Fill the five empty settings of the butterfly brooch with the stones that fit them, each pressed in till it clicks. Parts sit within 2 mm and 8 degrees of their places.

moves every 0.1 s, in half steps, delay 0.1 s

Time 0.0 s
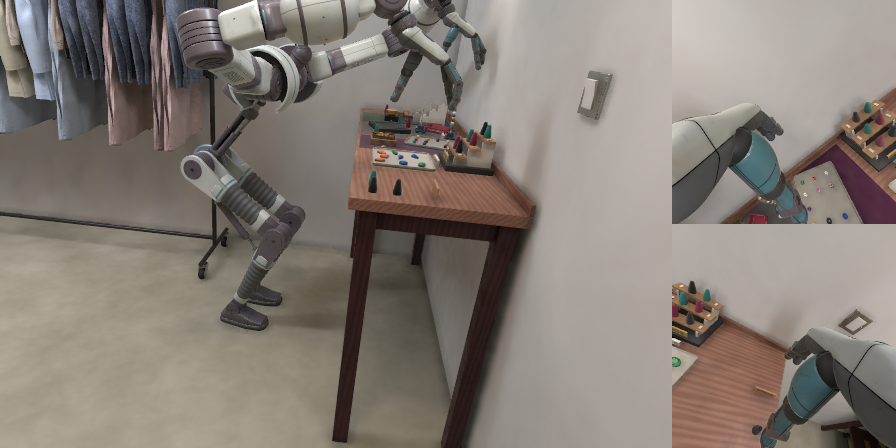C524 R562537546499600500598501480119t521486652i530630654m506630655e427514540 L615520687500600500402500521119t522514652i530370654m506370654e570508798

hold
Li499500500m500502500
Li497500500m500524498
Li494500500m500554482
Li493500499m502567454
Lm503549448
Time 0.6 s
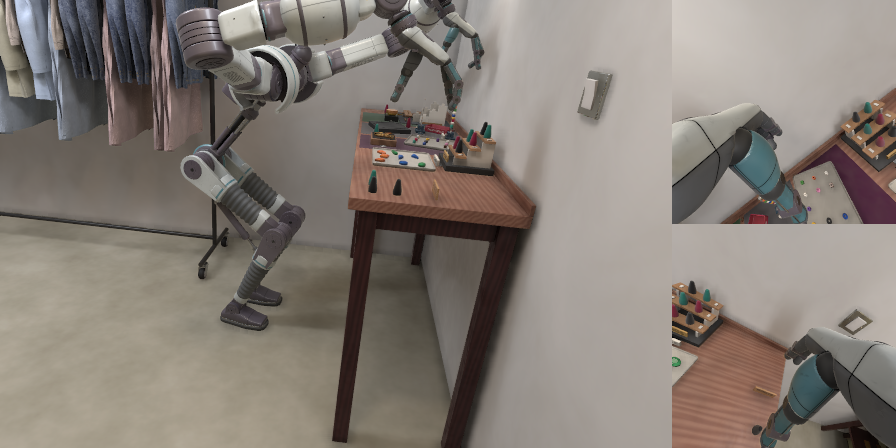C524 R562537546499600500598501480119t521486652i530630654m506630655e427514540 L615520687500600500402500521103t521514652i525371653m506411645e570508798

Lm502521463
hold
Lm500502492
Li499501500m500501494
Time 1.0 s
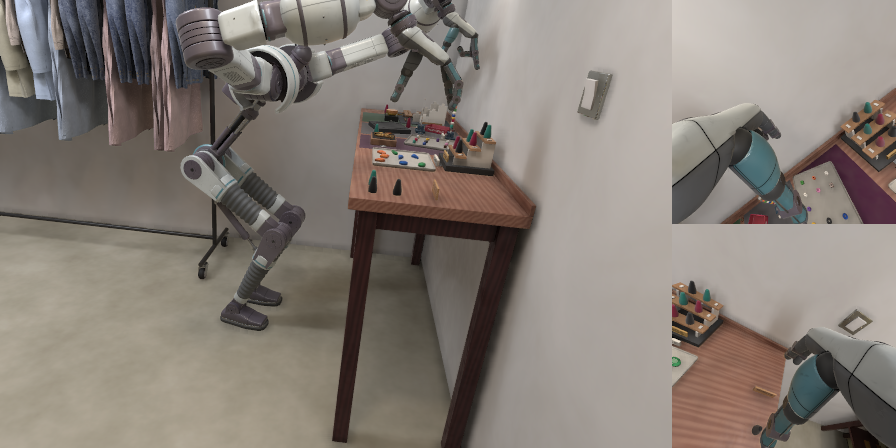C524 R562537546499600500598501480119t521486652i530630654m506630655e427514540 L615520687500600500402500521084t522514652i522374654m508445599e570508798

L496502495t500497501i500504500
L490504489t500493501i500507500
L477510476500502500500t500490501i500507499
L466514461500504500500t500489501i500507499
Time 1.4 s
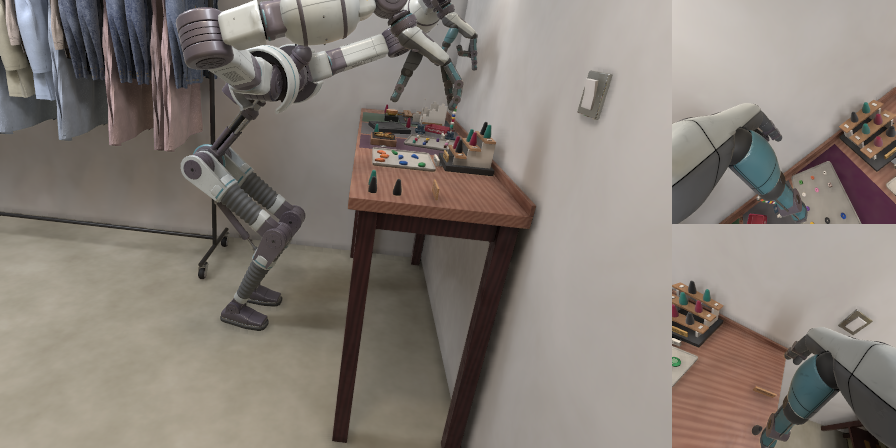C524 R562537546499600500598501480119t521486652i530630654m506630655e427514540 L614520686500600500402500521074t522509653i522383656m508446593e571508797

L452522446500508500500t500490500i500507499
L442528435500514500500t500490500i500508500e511500469
L437534431498518501500t500489500i500510496e511500465
L436534429497518499500t500490499i501511491
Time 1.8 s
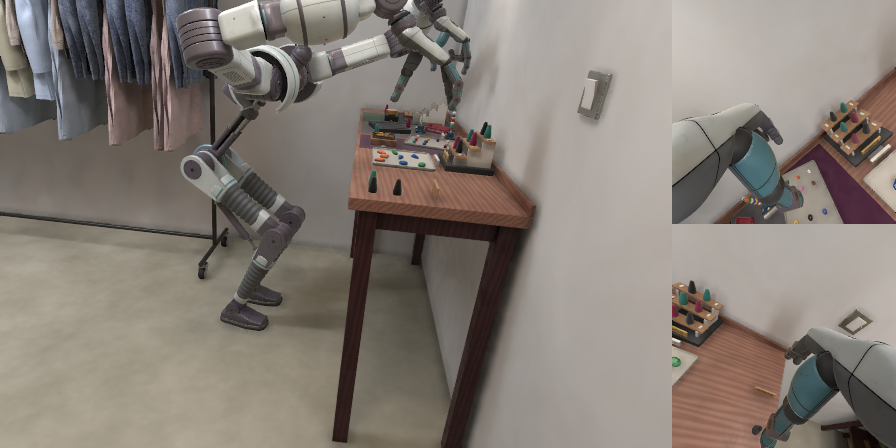C524 R562537546499600500598501480119t521486652i530630654m506630655e427514540 L604525675500600500404500528056t522496653i522392655m508446593e572508792

L436538429498516501500t500490493i502510485
L436540429498518501500t501490486i502509484
L438542430498518501500t502490483i502509490
L439546432498518501500t502494487i502509496e512510456
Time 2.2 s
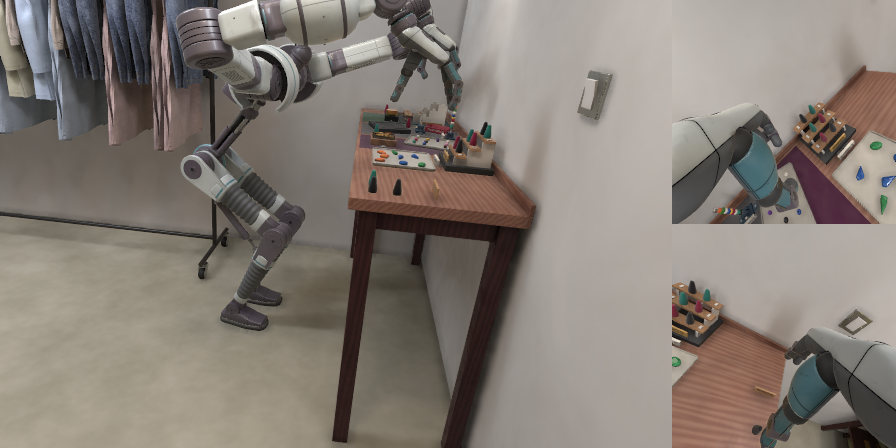C524 R562537546499600500598501480119t521486652i530630654m506630655e427513540 L591532661501600499408501539035t523481644i524407637m508446593e575509783

L439548432498518501500t501493492i501510499
L440548434498518501500t500492497i500505500
L440550436498518501500t500490499i500505500
L443556437498518501500t500492500
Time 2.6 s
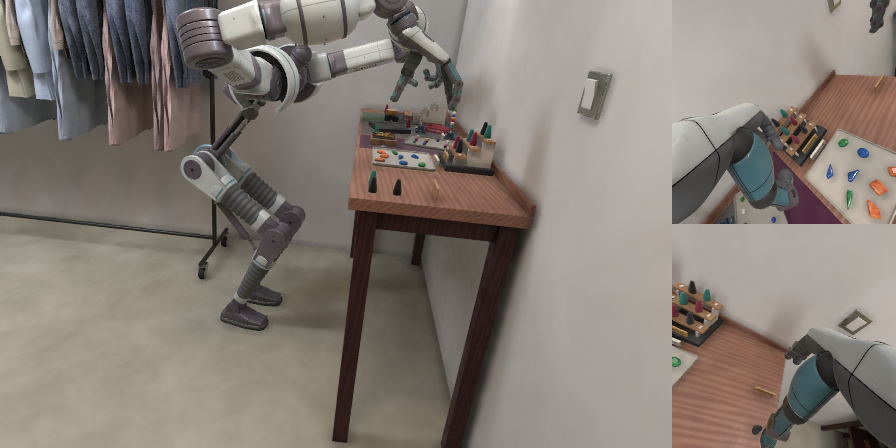C524 R562537546499600500598501480119t521486652i530630654m506630655e427514540 L579542647501600498414501550021t524472634i525417635m508446593e578512773

L443558437497518499500t500497500e512526449
L445560438497518499500t500499500e510524448
L446562440498518501500t500499500e509528446
L449566443498516501500t500501499e511536450
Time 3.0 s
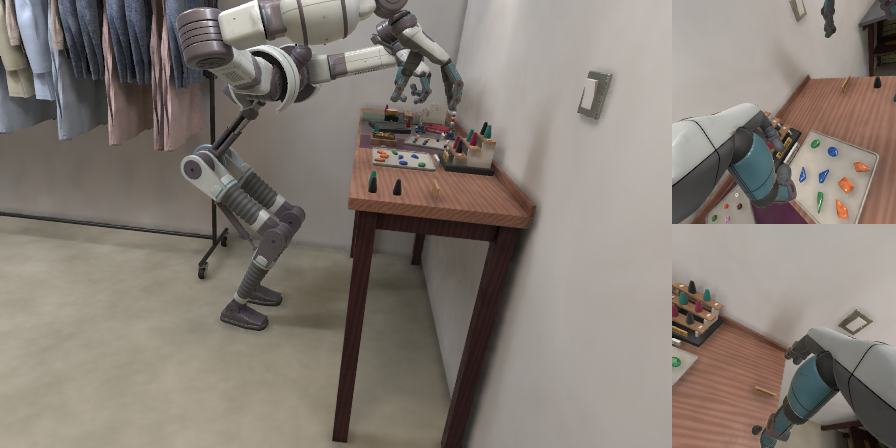C524 R562537546499600500598501480119t521486652i530630654m506630655e427514540 L568554635501600498421502561014t524467634i526419635m508446593e581517762

L450572445496518501500t500499499i500503499m500500498e509538451
L452576446498518501500t500498500i500500499m500499500
L456574451498518501500i500499500
L460576456498518501500m500500501
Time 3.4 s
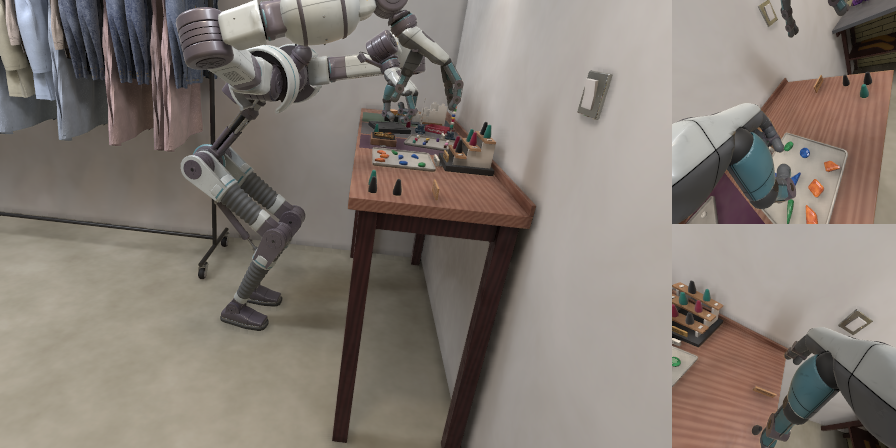C524 R562537546499600500598501480119t521486652i530630654m506630655e427514540 L558568623500600497429502570012t524465633i526420635m508446592e582524752

L467570465496516501500
L476560472496514501500e504538482
L483544482498510501500
L490528491500508500500
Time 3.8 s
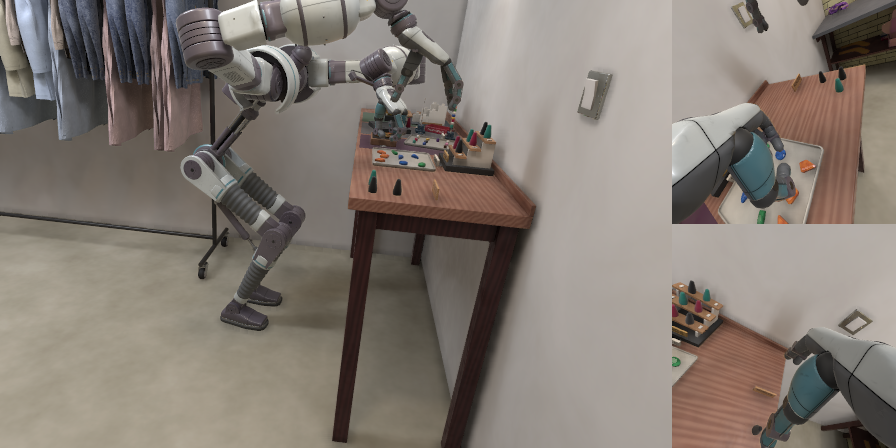C524 R562538546499600500598501480119t521486652i530630654m506630655e427514540 L552581617499600496437503577011t524464633i526419635m508446593e583533745

L494514496
hold
L500502500
hold
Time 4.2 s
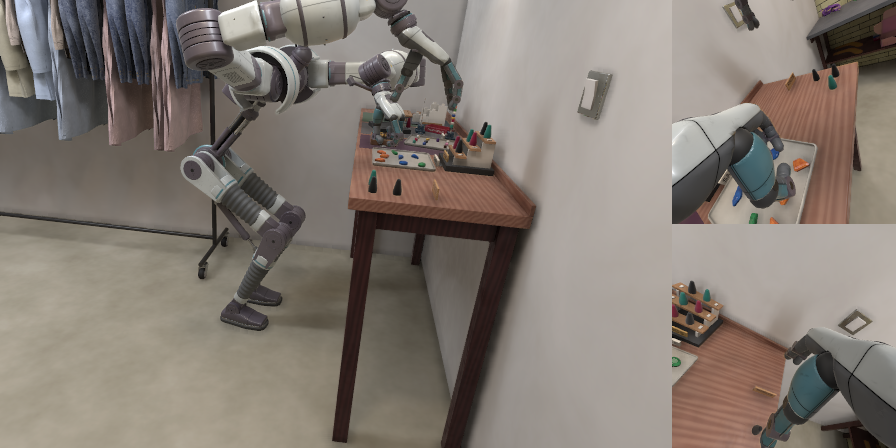C524 R562537546499600500598501480119t521486652i530630654m506630655e427514540 L551584616499600496439503579011t524464633i526419635m508446593e584535744

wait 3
L499512496
L498528494
L497544491498498501500
L498548488
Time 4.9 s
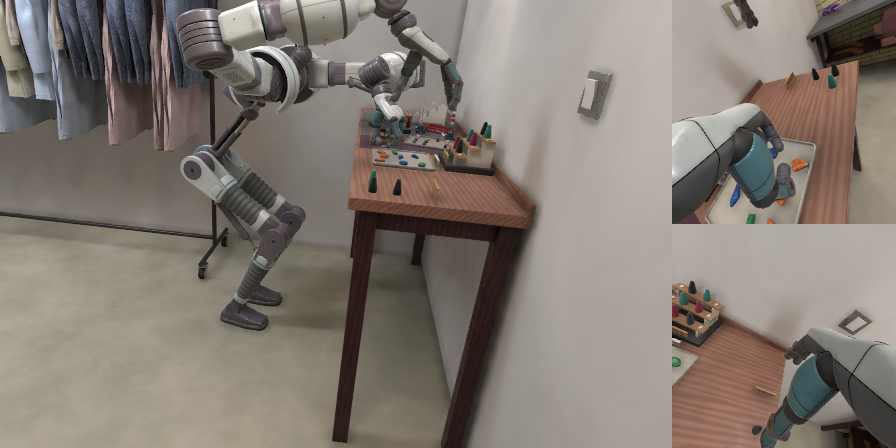C524 R562537546499600500598501480119t521486652i530630654m506630655e427514540 L550587615499600496438503579011t524464633i526419635m508446593e584537743

L497548492e499524492
L499540496
L500526500
L501518502
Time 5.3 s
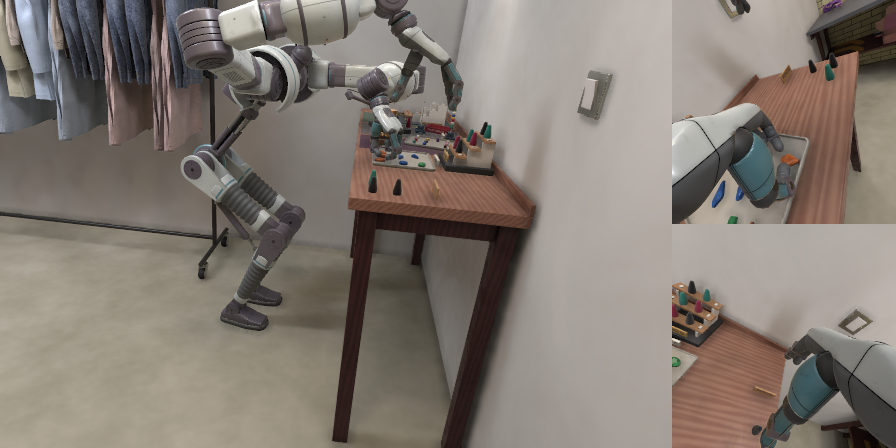C524 R562537546499600500598501480119t521486652i530630654m506630655e427514540 L550595614499600495438503578011t524464633i526419635m508446593e584542742

hold
L500508500
hold
L500506500499500498500t500501501
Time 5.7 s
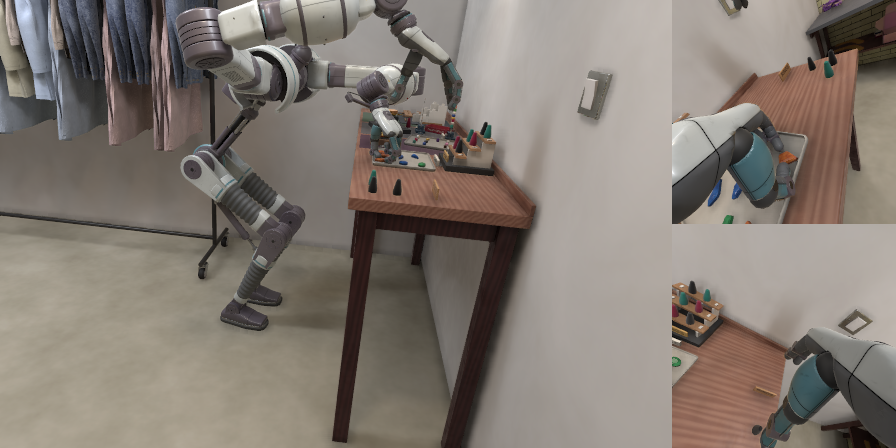C524 R562537546499600500598501480119t521486652i530630654m506630655e427514540 L550597614498600495438503578011t524463633i526419635m508446593e584543742

hold
L500504500t501502501
L500498500
L500496500
L498496501
Lt500501500
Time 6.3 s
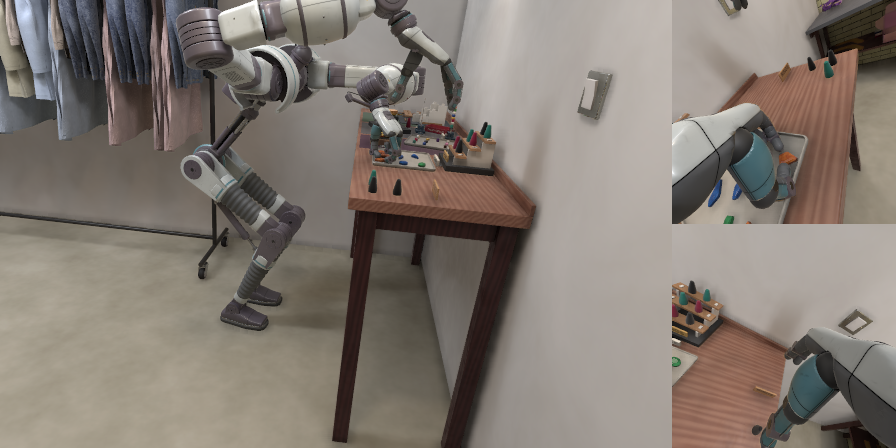C524 R562537546499600500598501480119t521486652i530630654m506630655e427514540 L550597614499600495438503578012t524465634i526419635m508446593e584543742

hold
Lt500499500
Lt499496500i500503500
Lt500495500i501505500
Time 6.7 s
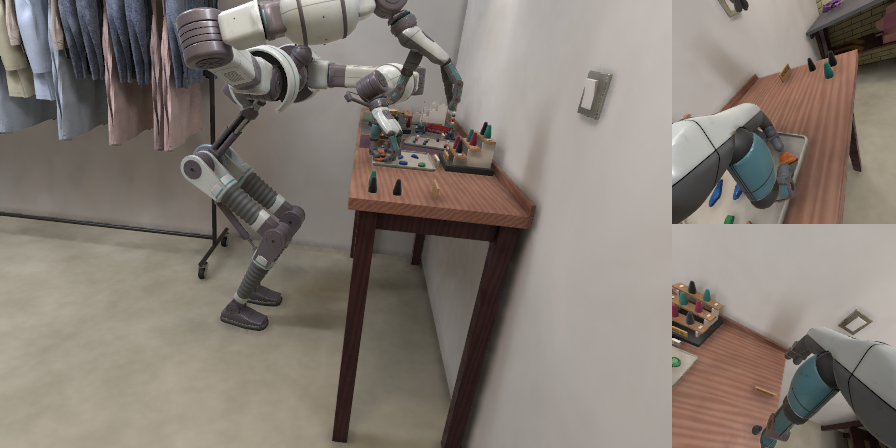C524 R562537546499600500598501480119t521486652i530630654m506630655e427514540 L550596614499600495438504578012t525465634i526419635m508446593e584543742

hold
Lt500498500i501505500
Li500505500
Lt500501500i500502500
Lt500500499i500501499m500500499
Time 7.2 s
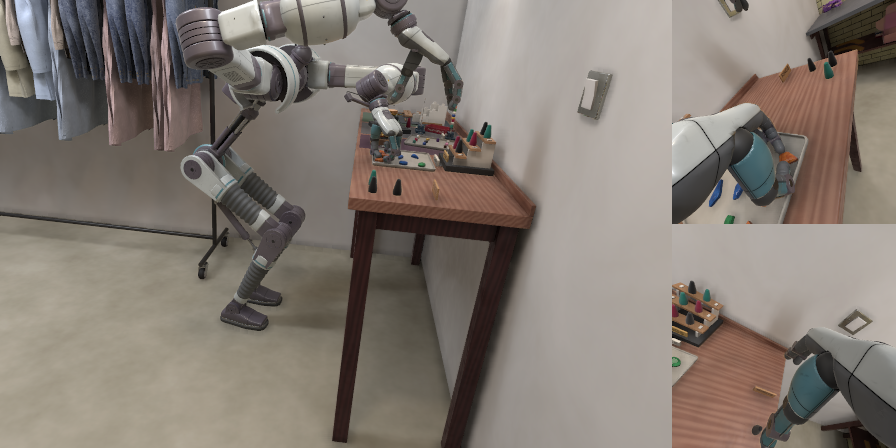C524 R562537546499600500598501480119t521486652i530630654m506630655e427514540 L550596614499600495438504578006t524461634i527425636m508446593e584543742

Lt500498498i500502498m500500496
L500500500
L500498500t500496499i500504499m500500496
L500494500m500500496
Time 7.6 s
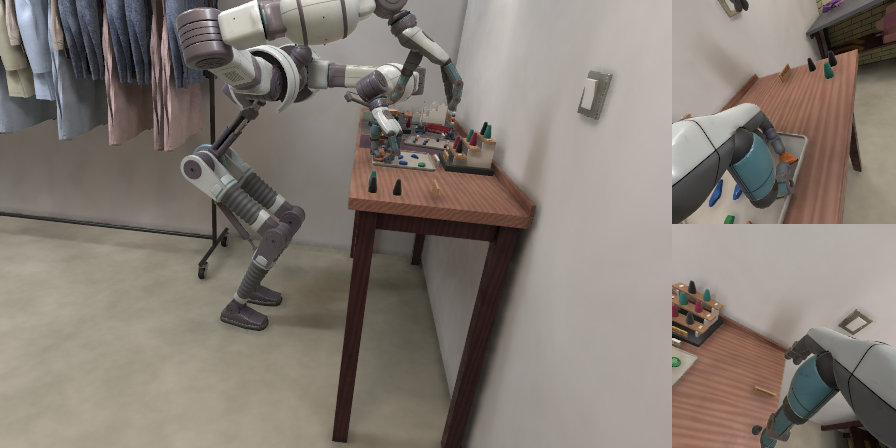C524 R562537546499600500598501480119t521486652i530630654m506630655e427514540 L550596614499600495438504578006t524462633i527425635m508446589e584543742

L500488500m501500496
L500484500i501504498m501500496
L500484500m500500496
L500488500
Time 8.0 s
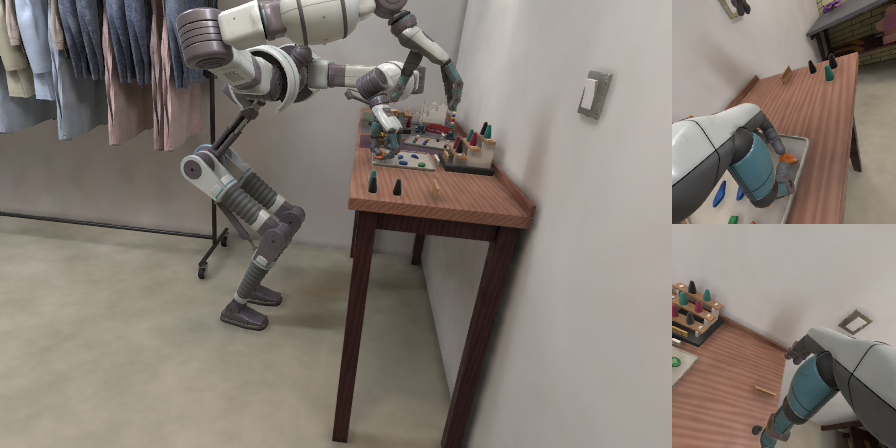C524 R562537546499600500598501480119t521486652i530630654m506630655e427514540 L550594614499600495438504578006t524462634i527426636m509446584e584542742

Lm500499497
hold
hold
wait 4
L500488506
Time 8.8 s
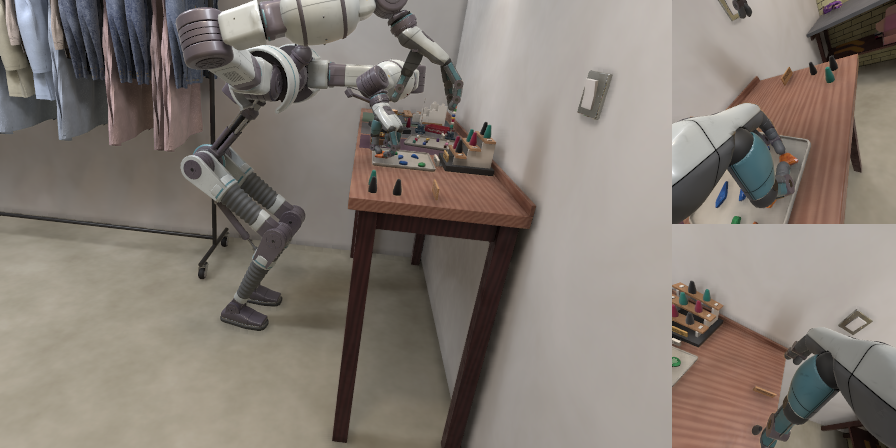C524 R562537546499600500598501480119t521486652i530630654m506630655e427514540 L550593614499600495438504578006t524462634i527426635m509445581e584541742

L501476515e501480516
L503458535500504500500e503472539
L504448556500510500500e503470565
L508444586499520503500e502478605
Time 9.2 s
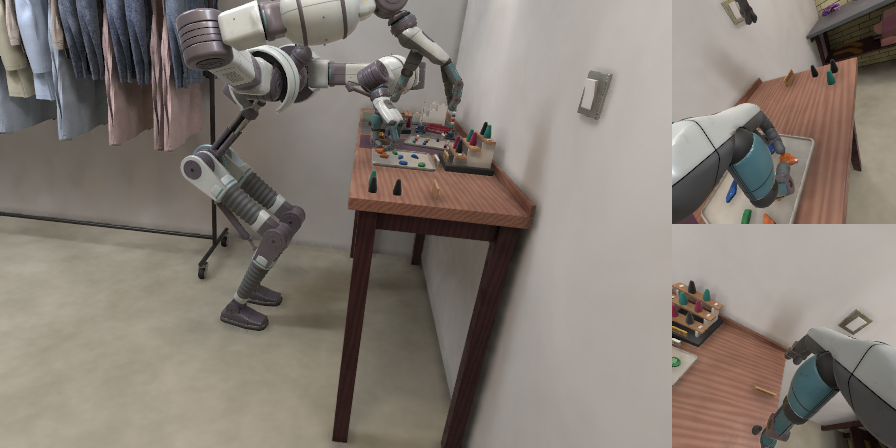C524 R562538546499600500598501480119t521486652i530630654m506630655e427514540 L550587618499600495439504579006t524462634i527426635m509445581e584538745

L509450609499526503500e499490635
L513464626499530503500e491504655
L512476631499532503500e482518658
L511488632499532504500e471524664
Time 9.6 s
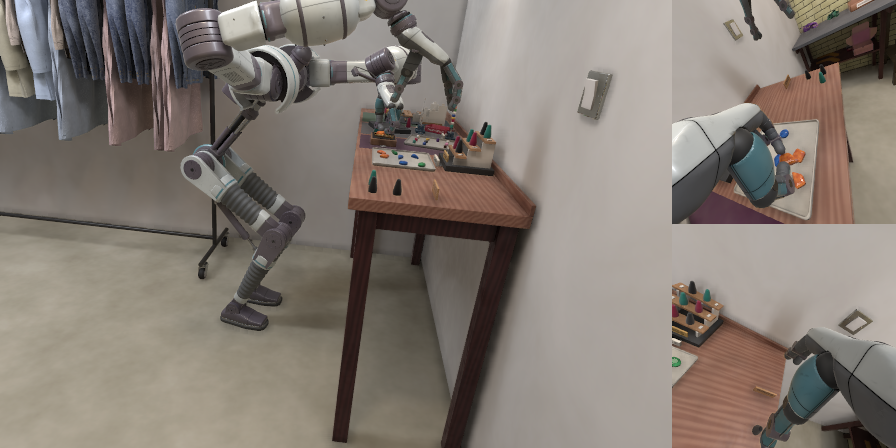C524 R562537546500600500598500480119t521486652i530630654m506630655e427514540 L552578640498600494454505589006t524462634i527426635m509445581e584536770

L510500630500532506500e461532659
L511512625501532504500e453536649
L511524619501532504500e447542638
L508532599501528504500e450540610
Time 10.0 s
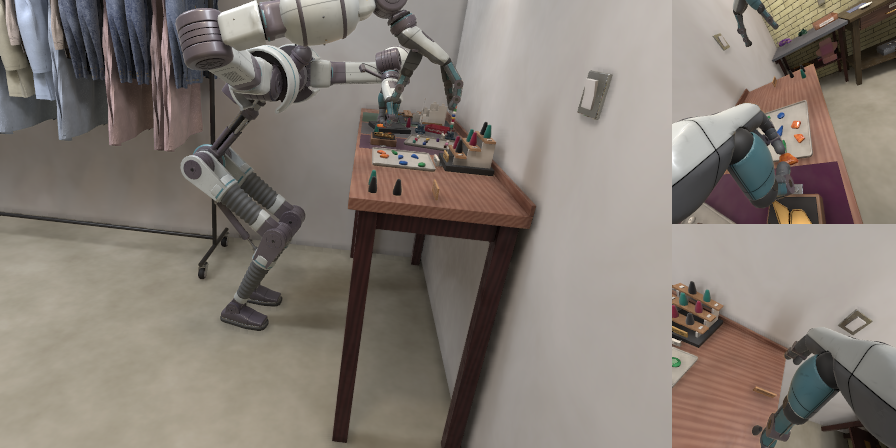C524 R562537546500600500598500480119t521486652i530630654m506630655e427514540 L553578665495600493475505597006t524462634i527426635m509445581e576541801

L506532574501524504500e459534579
L505532545501518504500e474526547
L503526527501512504500
hold
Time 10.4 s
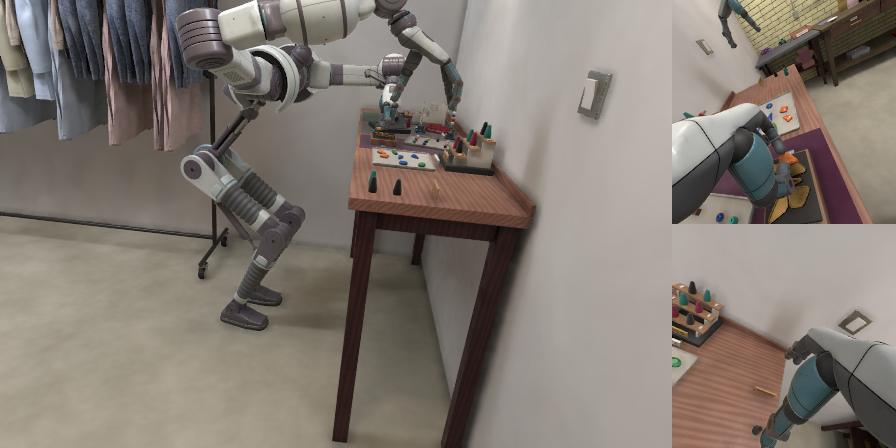C524 R562537546500600500598501480119t521486652i530630654m506630655e427514540 L554584678492599494489505599006t524462634i527426635m509445581e568549819

L501506504
hold
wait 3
Lt501495498i500503499
hold
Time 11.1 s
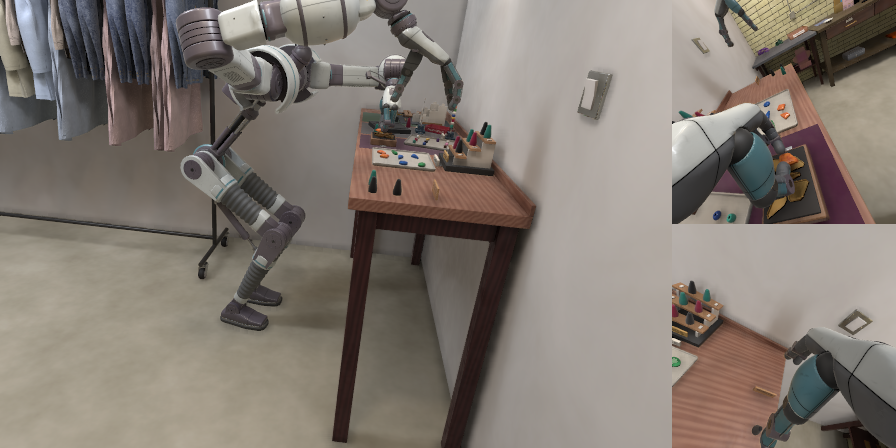C524 R562537546499600500598501480119t521486652i530630654m506630655e427514540 L554586679491599494491505599006t524462634i527426635m509445581e567550821

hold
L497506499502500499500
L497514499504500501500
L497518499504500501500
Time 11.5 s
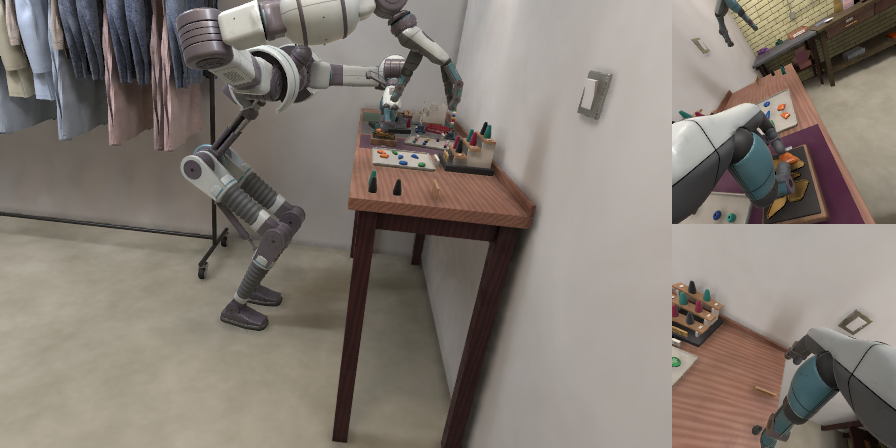C524 R562537546499600500598501480119t521486652i530630654m506630655e427514540 L554586679491599495491504599006t524461634i526425636m509445581e567550820

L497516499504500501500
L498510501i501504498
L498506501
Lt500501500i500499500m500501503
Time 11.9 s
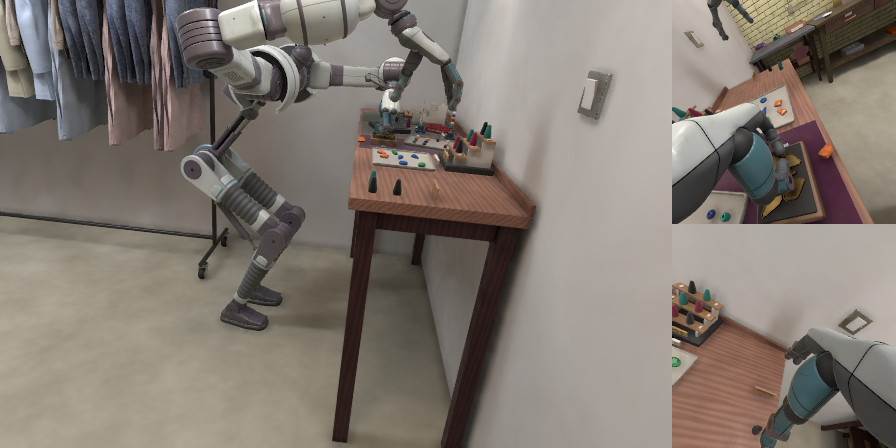C524 R562537546499600500598501480119t521486652i530630654m506630655e427514540 L554589679491600498491501600000t525457632i527429634m509445581e568550819

Lt499504501i499494501m500500507
Lt499505501i498492501m499499509
Li499493501m499499508
Lm500501506
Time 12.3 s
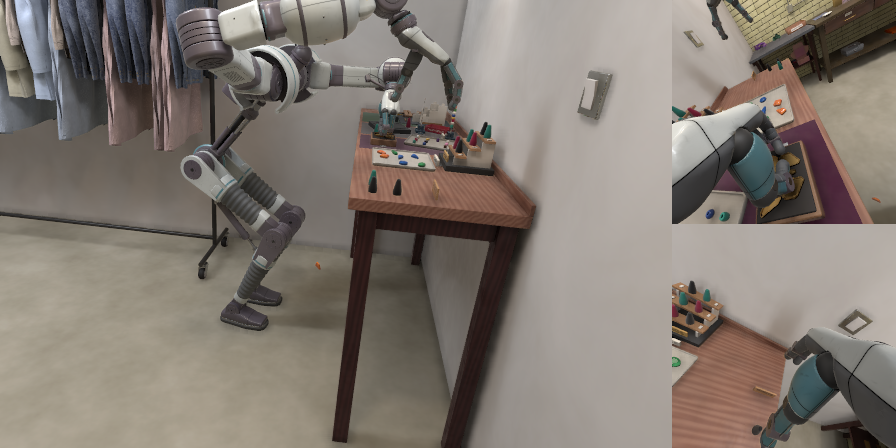C524 R562537546499600500598501480119t521486652i530630654m506630655e427514540 L554589679491600498491501600006t524461633i526423635m508445589e568551819

Lm500500502
Lm500501501
hold
hold
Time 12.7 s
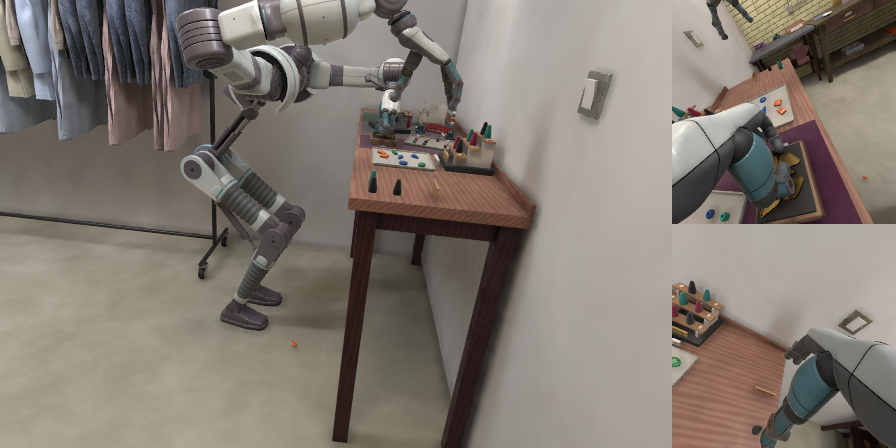C524 R562537546499600500598501480119t521486652i530630654m506630655e427514540 L554589679491600498491501600009t524462633i526421635m508445592e568551819

hold
hold
hold
hold
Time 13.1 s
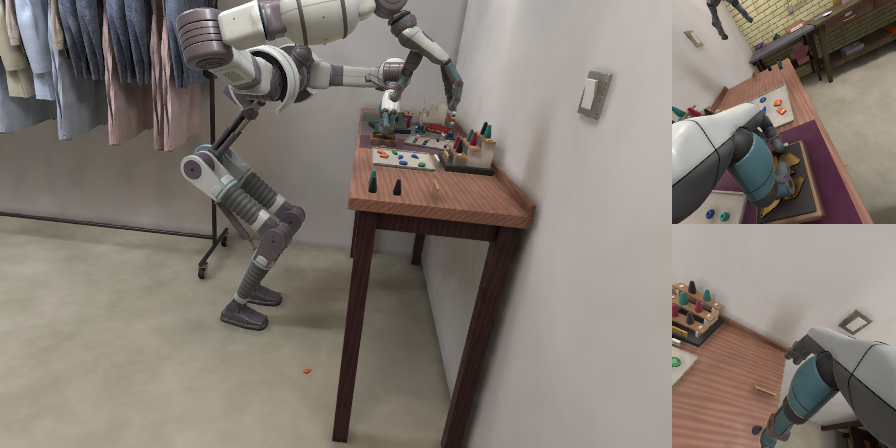C524 R562537546499600500598501480119t521486652i530630654m506630655e427514540 L554589679491600498491501600008t524462633i526421635m508446593e568551819

hold
Ri499500500m500495500
Ri496500500m500471496
Ri494500499m501438475
Ri493500499m502437452
Rm502459448
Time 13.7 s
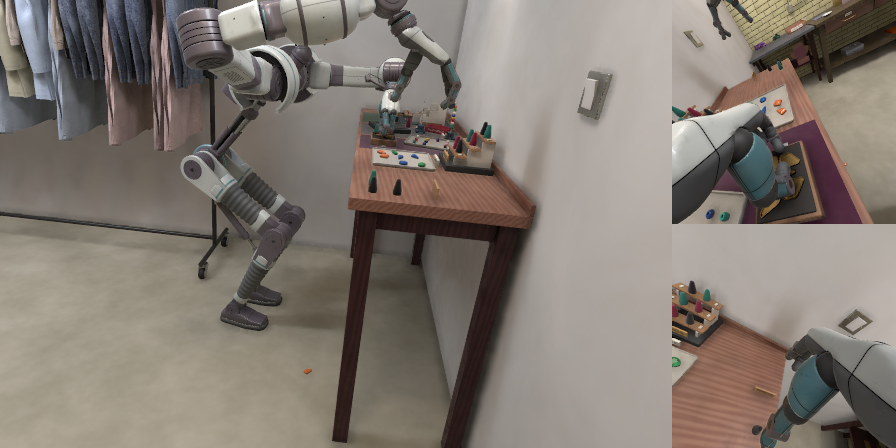C524 R562537546499600500598501480106t521486652i526629653m506597649e427514540 L554589679491600498491501600008t524462633i526421635m508446593e568551819

Rm502484468
hold
Rm501498493
hold
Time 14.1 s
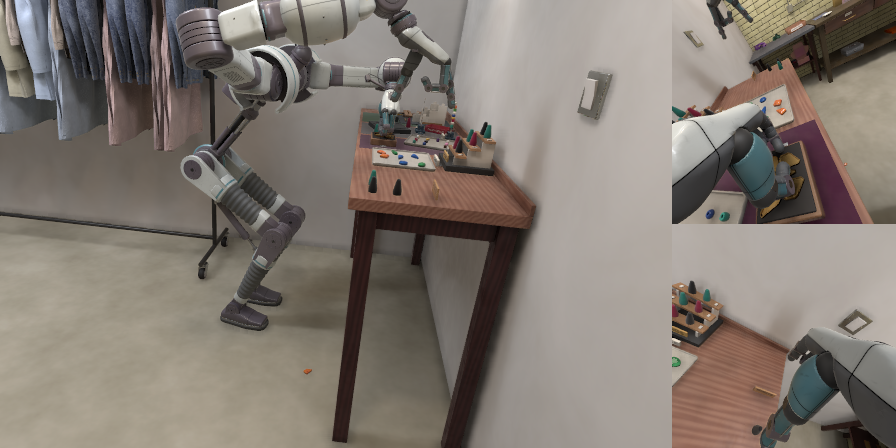C524 R562537546499600500598501480086t521486652i522630653m508555599e427514540 L554589679491600498491501600008t524462633i526421635m508446593e568551819

hold
hold
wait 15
R488502496t500503501i500489502 L501488504
R472504493t500507501i500486502 L503474509
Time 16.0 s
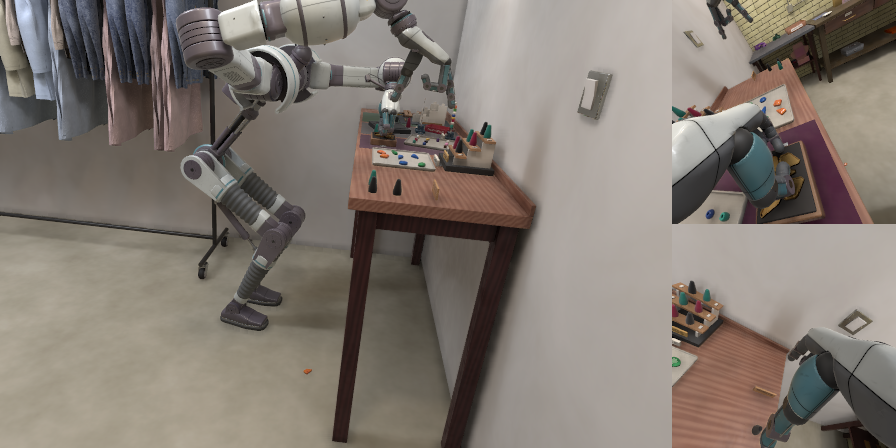C524 R562537546499600500598501480086t521486652i522630653m509555593e427514540 L554589679491600498491501600008t524462633i526421635m508446593e568551819

R451508485t500510501i500485501 L506454519499496498500
R435510482500502500500t500511500i500488500 L507442527499492498500e483468525
R432514481t500510500i500489500 L508438531500490500500e479462532
R437516483t500510500i500489496 L510444530500490500500
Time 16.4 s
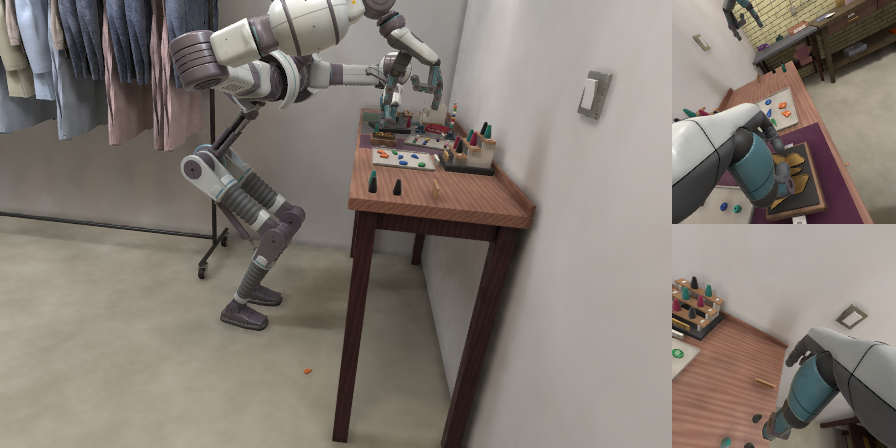C524 R554539544500600500598500479066t522497653i522612654m509555593e424530537 L555581683492600497488502599008t524462633i526421635m508446593e566547822

R444518483t500510500i501490490e532636495 L510452530502488499500
R444520485t500510499i502490485e512594504 L510456530502488499500
R435520484499502504500t500510494i502491485e492568509 L510448535502486499500
R417528479t502512486i502491491e492594515 L512436549501482497500
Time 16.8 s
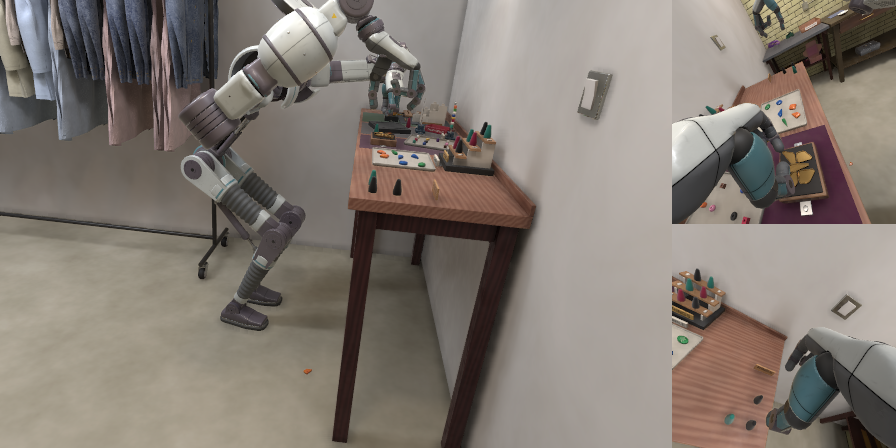C524 R542542540501600500598499479046t522509653i523597645m509555593e430561535 L557571689493600497480502598008t524462633i526421635m508446593e562541828

R401542474499502503500t502511482i501491496e496616525 L516424560501478497500
R391558471501504502500t501509486i501492499 L520416573501476497500
R387568473t501508493 L524412583504474499500
R389584476499504504500t500509498 L527414592504472499500
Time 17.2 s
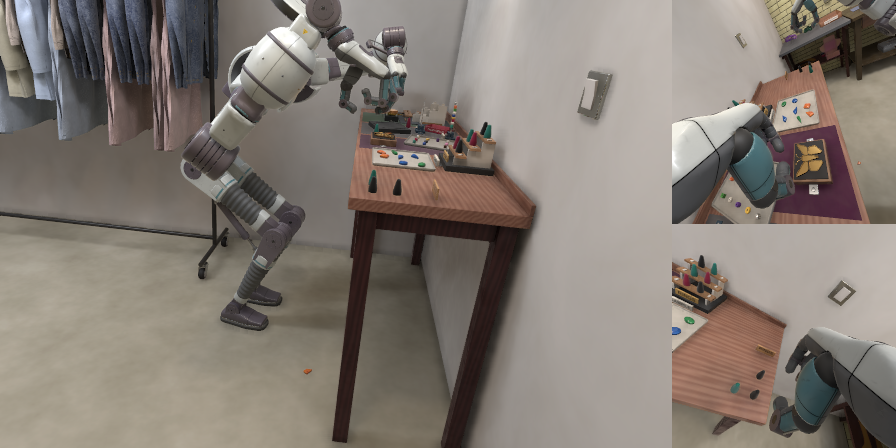C524 R524549536502600500597498477026t524524636i525585635m509555593e430585540 L560557700495600496467502594008t524462633i526421635m508446593e554535837

R392594481499504504500t500500502e455610560 L529416598503472497500e436474555
R401606489499504504500t500501500i501494498m500500497e434602567 L531422604503470497500e434480554
R410612496499504504500t500500499i500499500m499500500e433600575 L529424606504470499500e436484549
R423622505499504504500t500505498i500501500 L532430607504470499500e439492546
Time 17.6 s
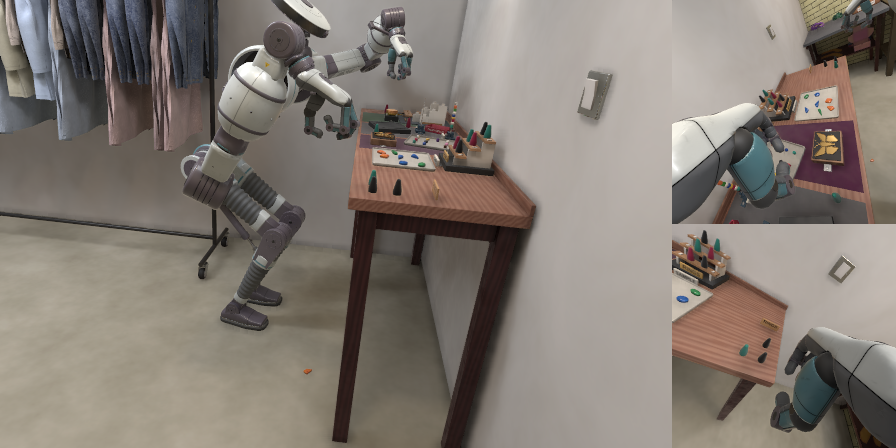C524 R503567532502600501597498475020t524528635i526582635m509555593e423609553 L566540719497600496449502586008t524462633i526421635m508446593e541530848

R436626509501506504500t500505498i500499500m500500501 L535436609504472499500
R446632516501506502500t500501500i500501501 L535444611506472498500
R455634524501506502500t500502500 L533450609506472498500
R463636529501506502500 L528458596506474498500
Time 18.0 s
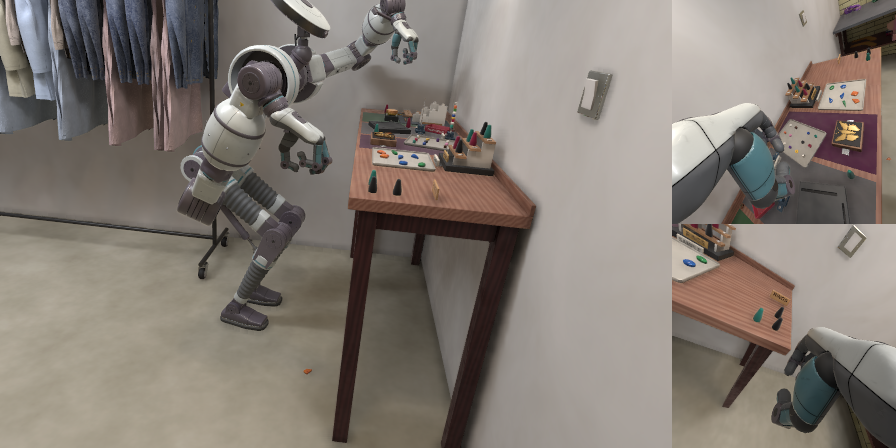C524 R490592534501600501596499471014t524533633i526581635m509555593e413631572 L572527741498600497433501574008t524462633i526421635m508446593e529530857

R472634535501506502500t500501500i500501500e457578630 L524468578504476499500
R479636539500506500500e464572637 L519480557504482499500
R485634543500506500500e469564639 L515488537504488499500
R488634546500506500500e469554641 L509494520
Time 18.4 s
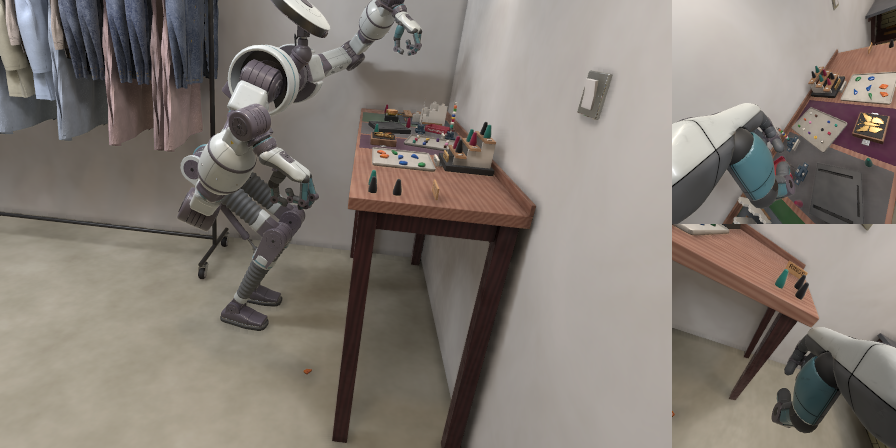C524 R484619541501600501595499467014t524534633i526582636m509555593e404647598 L577520757500600499422500562008t524462633i526421635m508446593e522531861

R493632549500506500500e476544643 L504496507502496499500
R498632549500506500500e459524636
R503632552499506498500e413488612
R505630553499506498500e373452581
